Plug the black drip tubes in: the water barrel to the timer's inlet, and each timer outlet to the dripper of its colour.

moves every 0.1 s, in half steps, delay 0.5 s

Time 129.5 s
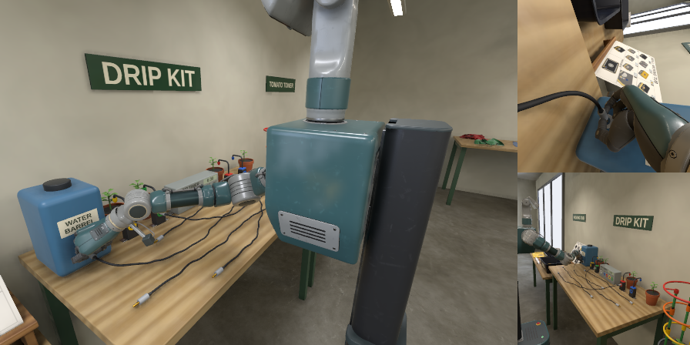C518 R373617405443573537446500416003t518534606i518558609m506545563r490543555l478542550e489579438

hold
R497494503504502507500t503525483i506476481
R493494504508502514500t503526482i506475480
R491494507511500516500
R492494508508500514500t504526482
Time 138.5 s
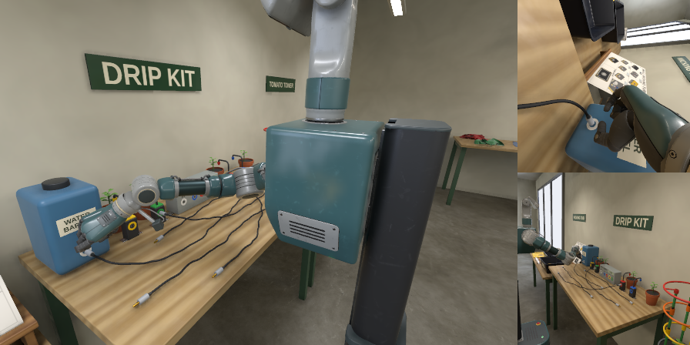C518 R380606403439573531455501411010t517529606i518564608m507544574r490540566l479539560e491576446

R501522498
R501510498500500500500
hold
R501500498
hold
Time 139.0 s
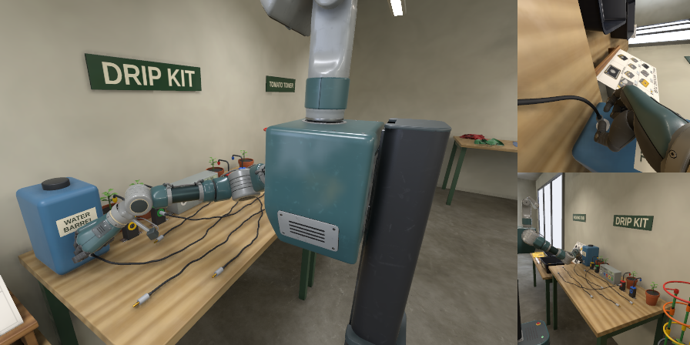C518 R376616404441573536455507411010t517529606i518564608m507544574r490540566l479539560e488576441

hold
R501498498489500505500t500503500i500496500
R502498499478500510500t500504500i500495500
R502498501482500509500i501495500
Rt500499500i500499500
Rt501502499i501496498m500500499r500500499l500500499
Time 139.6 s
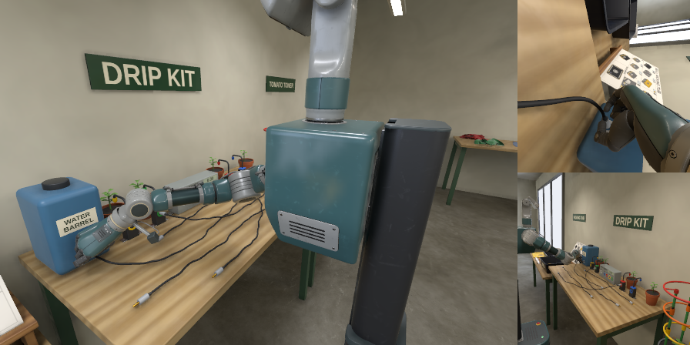C518 R376617404441573536455507411010t517529606i518564608m507544574r490540566l479539560e488577441

Rt501508496i501492495m500500497r500500497l500500498
Rt500503500i500497500m499500500r500500501l500501500
Rt500502499i500498500m500500501r500500501
Rt500502499m500500499r500501499l500501499
Rt500504498i501495498m500500497r500500497l500500497
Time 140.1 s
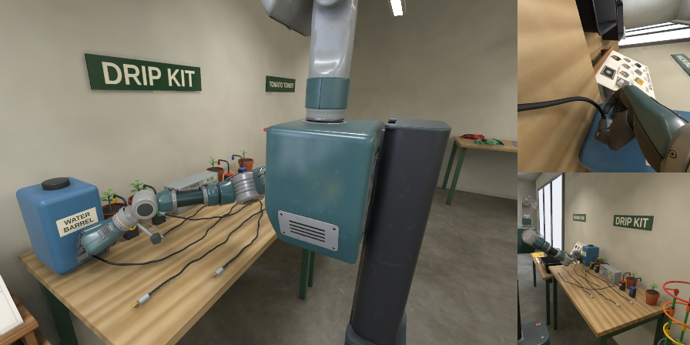C518 R376617404438573528455495411004t517532606i518559608m507544574r490540566l479539560e491579442

Rt500505498m500500497r500500497
Rt500506497i501494497m500500497r500500497l500500498
Ri501494497m500500497r500500497l501501498
R498498501498500501500m500500497r500500497l501501498
R496498501496500501500m500500497r500500497l501501498
R493496504495502504500t500507497i501493497m500500497l500500498
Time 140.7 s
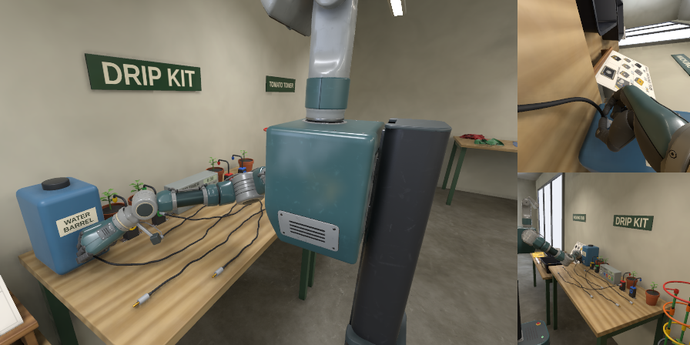C518 R376617404438573528455495411000t518535606i519556607m506544571r490540563l479540557e491579442

R491496505495502504500t500509496i501492496m500500497r500501498l500500498
R490496507502500499500t500510496i502491495l500500498
R490498507509500495500t499511495i502490494m500501498r499501498l500501498
R490498507510500497500t499512495i502489494r499501499
Rt499512494
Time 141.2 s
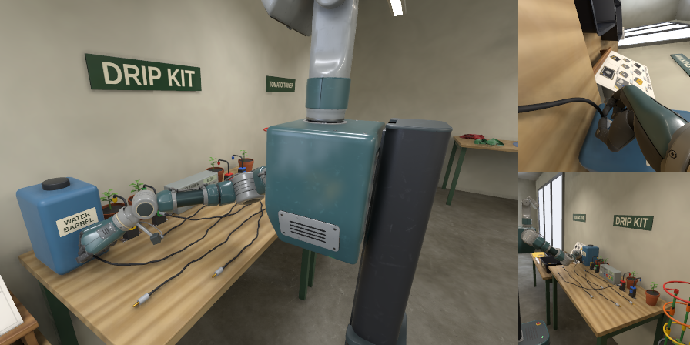C518 R375617404437573526455493411000t519535606i519555607m506544566r490540559l479541553e491579442

Rt499513493i502488493r500502500
Rt498513493
R493498504r500501499
R490496509493500504500
R489496511488500508500
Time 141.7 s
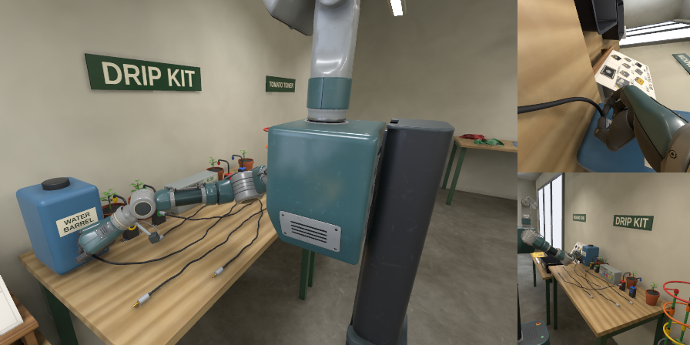C518 R375616404438573528455496411000t521535606i522555607m506545563r490542557l478542551e490578441

R487496514499502502500
R484496517512502497500
R480494518506502498500
R481496520493502504500
R486498516490500507500
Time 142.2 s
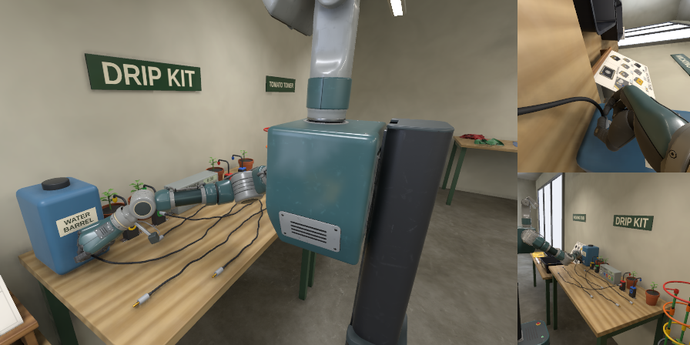C518 R374616404437573525455491411000t521535606i519555607m506545563r490543556l478542551e490578442

hold
hold
hold
R499498504
R506496498t497509495i501493497m500500502r500499502l500499501
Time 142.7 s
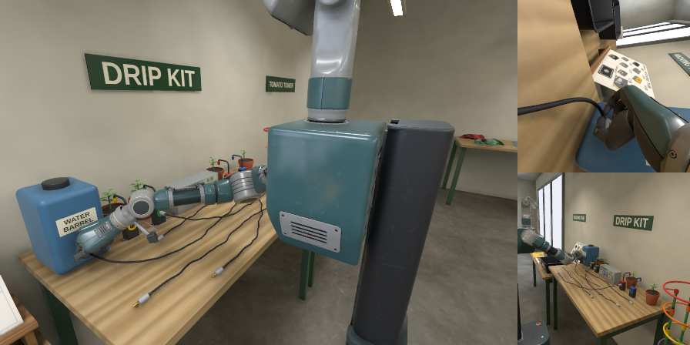C518 R373616405436573524455490411000t522535606i519555606m506545563r490543556l478542551e489578441

R507488496502502499500t496500499i499503500m500500504r500499504l501498506
R511478495505502496500t496494500i499510501m500498508r500497507l501498505
R513460496509502495500t497492501i499511501m500499509r500498507l500499503
R518454497511500495500t498493501i499508501r500499505l500500502
R516458498511500495500t499497500i499502500r500500502e492474517
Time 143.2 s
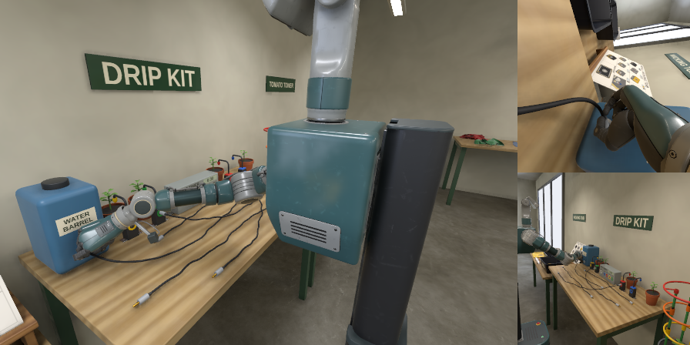C518 R372616405436573524455490411000t522535606i519555606m507545563r490543556l478541551e490578442

R512470499509500495500r500500502l500500502
R506482500l500500502
R504492499
Rl501500501
Rl501500501
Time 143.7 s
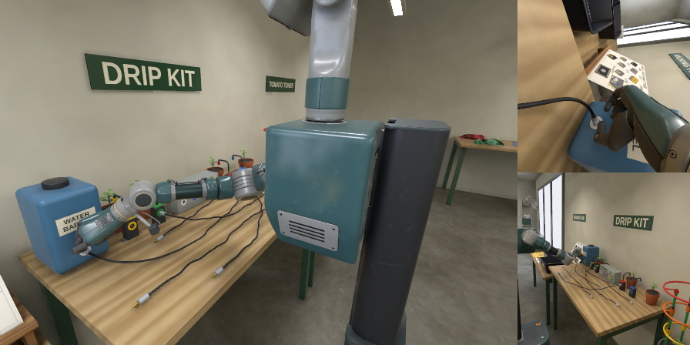C518 R376608405438573530454498411012t517528606i517566608m507543574r490540565l478539557e490575445

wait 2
R525494487502506499500t500498500i500502500
R551488482502514499500
R574486504500524500500
R580490542500530500500
R578498572502530499500
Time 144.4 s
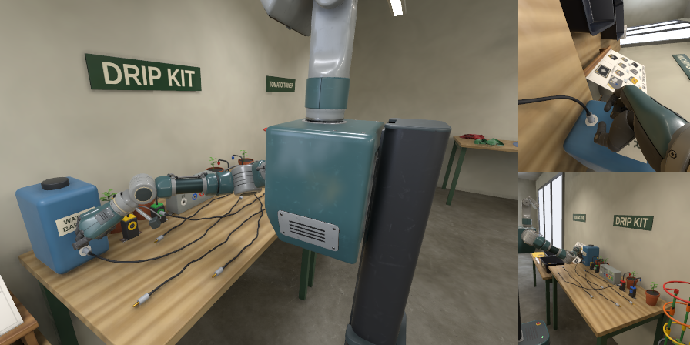C518 R377605406439573531454500411012t517528606i517566608m507543574r490540566l479539559e490573446

R569502584502528501500
R564504588502528501500
R564502588502528499500
R564502586502526499500
R564502588502526499500
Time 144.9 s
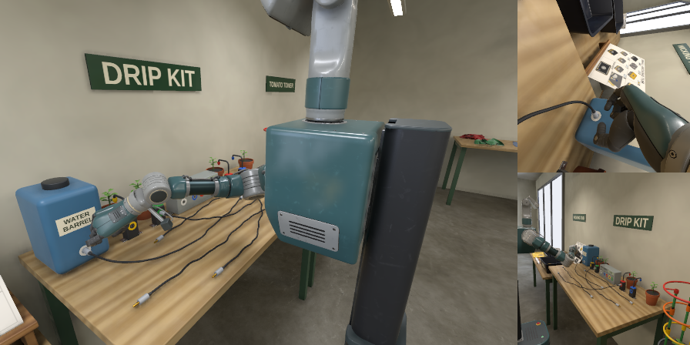C518 R392603410446573542440500420014t517526606i517568608m507543574r490540566l479539559e502580453

R565502590502526499500
R564502588502528499500
R564502588502528499500
R564502588502526499500
R563502590502526499500
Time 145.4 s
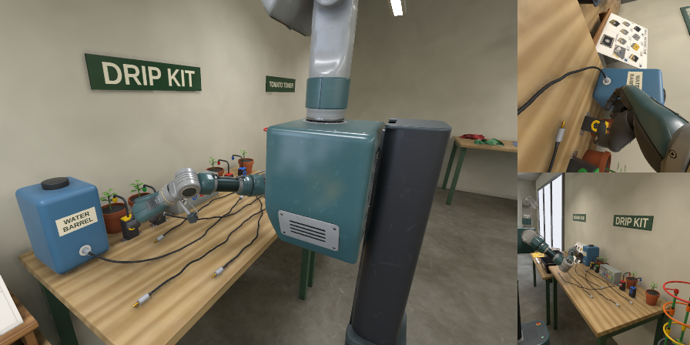C518 R409604434457572554423501437014t517526606i517568608m507543574r490540566l479539559e520583462

R563502590502528499500
R564502588502528501500
R564502588502526501500
R564502588502526499500e559470519
R563502590502528499500
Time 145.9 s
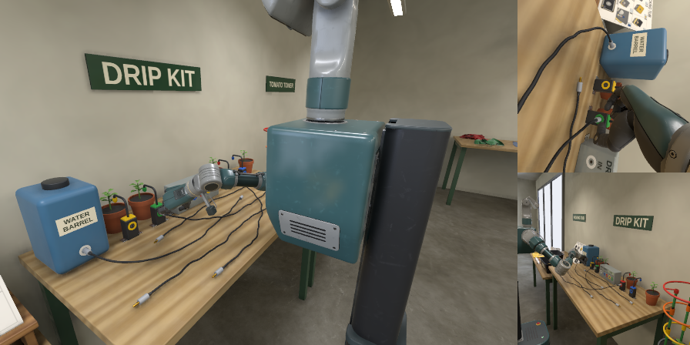C518 R426604458470572563410501457014t517526606i517568608m507543574r490540566l479539559e538580469

R563502590502528499500
R565502590502526499500
R565500590502526499500
R565502590502526499500
R564502588502528499500
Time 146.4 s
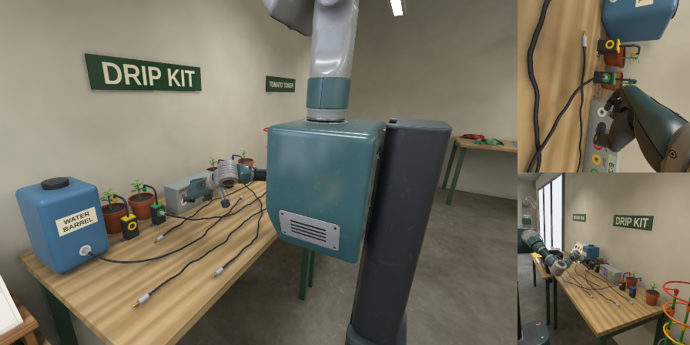C518 R443605482486571569402501479014t517526606i517568608m507543574r490540566l479539559e554574474

R565502590502528501500
R563502590502526501500
R562500589502526499500
R552500573502522499500
R540500555502516499500
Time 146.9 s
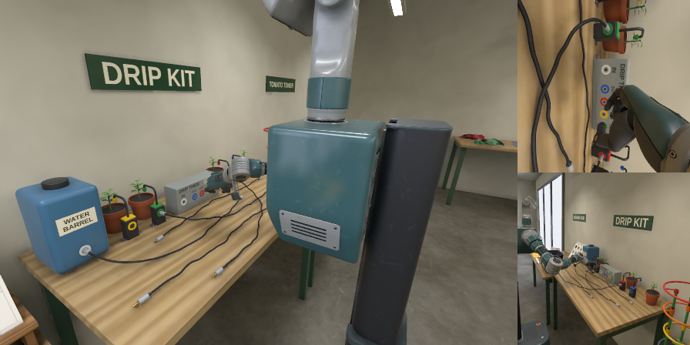C518 R460606506503570571400501503014t517526606i517568608m507543574r490540566l479539559e566567476

R529500536502512499500
R519498522500508500500e505488503
R509498510
hold
R501500498
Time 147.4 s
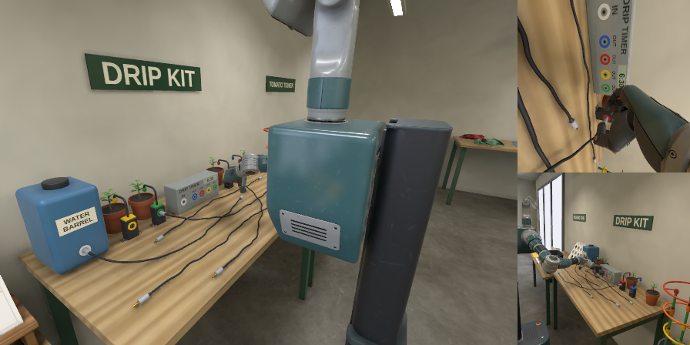C518 R475607527518570570403500524014t517526606i517568608m507543574r490540566l479539559e571562476

hold
R501498498
hold
R501502498
R502522499
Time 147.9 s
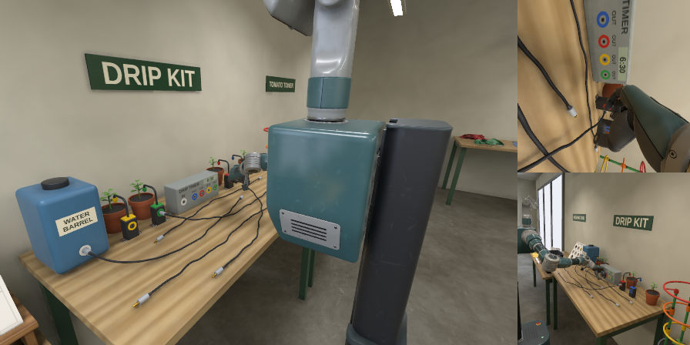C518 R479607532521570569404500529014t517526606i517568608m507543574r490540566l479539559e572560477

R504546499
R504562501
R504564501
R504558499
R503544497
R501530498
R501522498
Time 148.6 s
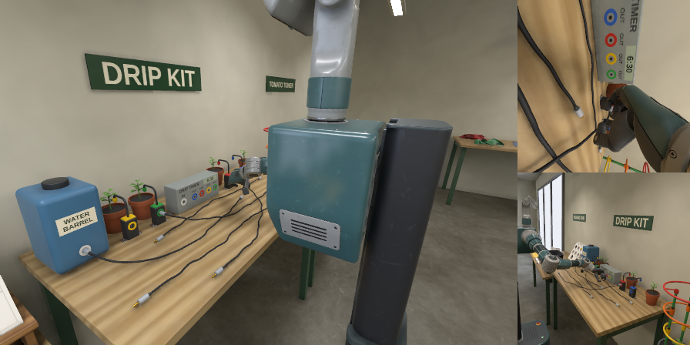C518 R479615533521570569404500529014t517526606i517568608m507543574r490540566l479539559e571564476

R499518498
R499512498
R501506498
R501506496
hold
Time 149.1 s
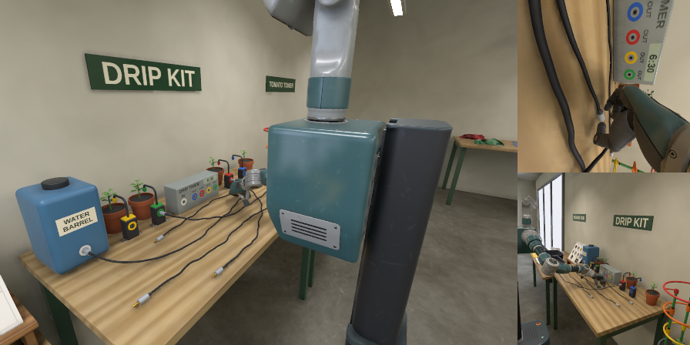C518 R480626533521570569404500529014t517526606i517568608m507543574r490540566l479539559e570569473

R501506496500502500500i500500501
hold
Rt501500501
Rt501503501i500498501
Rt501505500i500496501
hold
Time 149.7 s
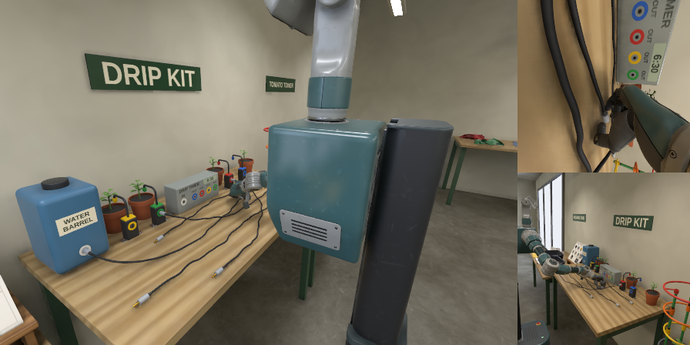C518 R480627533521569569404500529014t517526606i517567607m507543574r490540566l479539559e569570473

Ri501495500
Rt501502500i501495500
Ri501495500
Rt500502500i500495500
Rt500503500i500495500
Ri500495500
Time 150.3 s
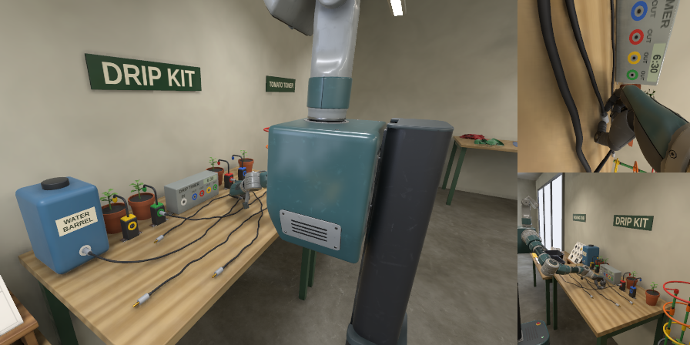C518 R479627533521569569404499530009t517530606i517565608m507543574r490540566l479539559e569571473

Ri500495500
R505508496t501502498i501496498r500500499
Rt501510494i502489493m500500498r500500497l500500498
Rt502517490i504483489m500500497
Rt502519489i504481488m500500497r500500497l501500497
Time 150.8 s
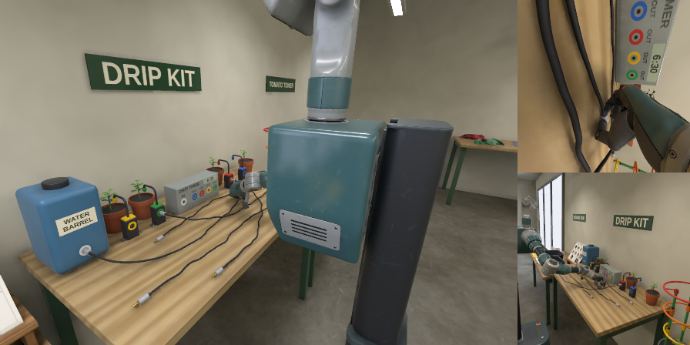C518 R479627533521569569404499530004t517533606i518561608m507543574r490540566l479539559e569571473

Ri504480488m500500497r500500497
Rm500500497r500500497l501500498
Rm500500497r500500497l500500498
Rm500500497r500500497l500500498
hold
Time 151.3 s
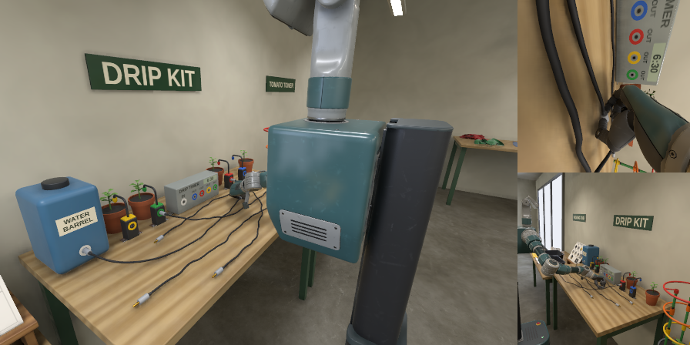C518 R479627533521569569404499530003t518534605i518560607m507544571r490540564l479539558e569571473

R505504495499498498500m500500497r500501497l500501498
R505486495501490498500
R502464491504482499500
R494440485506474500500t502518489i503482488m500501498r499501499l500501498
R484430473508466500500t502513492i502485491m500501498r499501499
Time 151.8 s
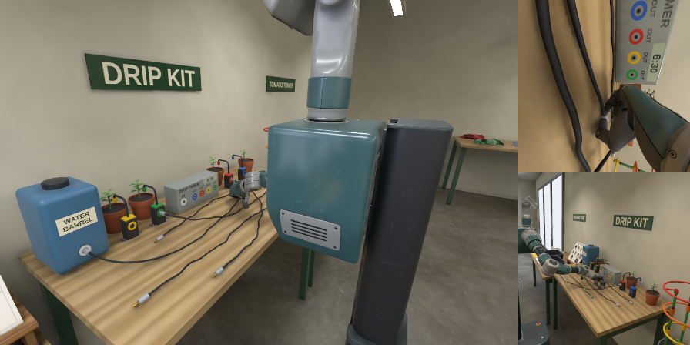C518 R479627533521569569405499530002t518535606i519560608m507544567r490539559l479539554e569571473

R471434462508464500500t501509495i501490494m500501498r500501498
R462442453508464498500t501508496m500501499r500501499l500501499
R451454443508464498500r500502499
R447464438506462500500
R448476440504462501500
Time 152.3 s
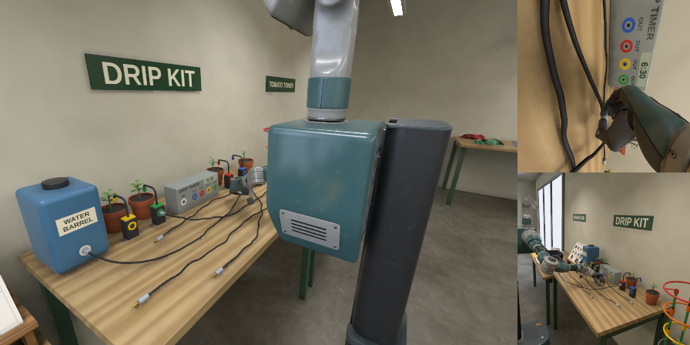C518 R478617531509566574401499512002t518535606i520560608m507544563r490541557l478541551e575562475

R453482443502462499500t501510495i502490494
R453490445500462500500t501509496i502491495
R451496445498462501500t501510495i502490494
R451500443498462501500t501512494i502488493
R451498443498462501500t502514492i503486491
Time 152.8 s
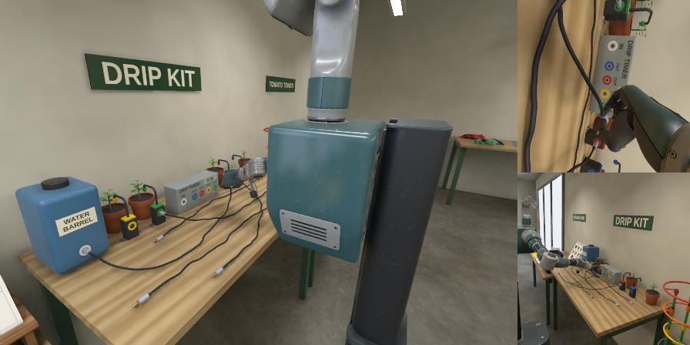C518 R465606517484561577402500480004t518534606i518559608m507545562r490543555l478542550e575557477

R450500441497464497500t502516491i503484490
R448498442494464493500t502512494i503488493
R446498442492464492500t501509496i502491495
R446496447489466491500t501510495i500490494
R444502457489466489500t502512494i500488492
